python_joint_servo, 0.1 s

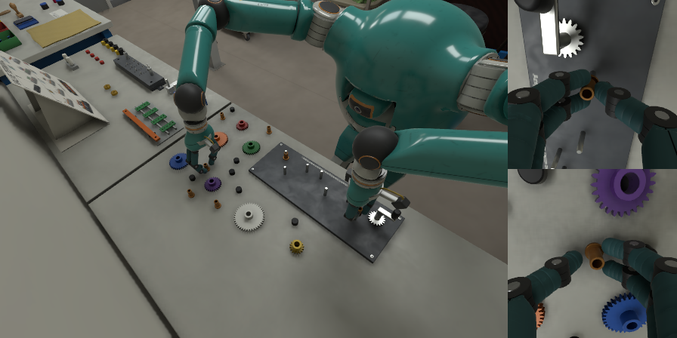R joints 126 68 -101 92 102 -69 41, 592 -220 23, 10 2 -100, 99 11 10, 17, tips 0 -18 146, 12 17 147, -12 17 147. L joints 141 76 -108 124 -69 75 75, 408 189 64, -10 4 -99, 99 11 -9, 2, tips 0 10 146, 12 -10 147, -12 -9 146. Torso joints 352. Base. Camera 743 302 639, -32 -52 -79, -77 62 -10
right.servo_j([2.206, 1.179, -1.765, 1.598, 1.775, -1.211, 0.724])
right.gripper.move(0.017)
right.move_thumb(0.000, -0.018, 0.146)
right.move_index(0.012, 0.017, 0.147)
right.move_middle(-0.012, 0.017, 0.147)
left.servo_j([2.466, 1.325, -1.877, 2.166, -1.207, 1.310, 1.316])
left.gripper.move(0.002)
left.move_thumb(0.000, 0.010, 0.146)
left.move_index(0.012, -0.010, 0.147)
left.move_middle(-0.012, -0.009, 0.146)
torso.move(0.352)
base.move(0.000, 0.000, 0.000)

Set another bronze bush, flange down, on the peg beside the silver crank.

right.gripper.move(0.018)
left.servo_j([2.441, 1.317, -1.884, 2.171, -1.235, 1.287, 1.326])
left.gripper.move(0.000)
left.move_thumb(0.000, 0.006, 0.145)
left.move_index(0.012, -0.006, 0.146)
left.move_middle(-0.012, -0.006, 0.145)
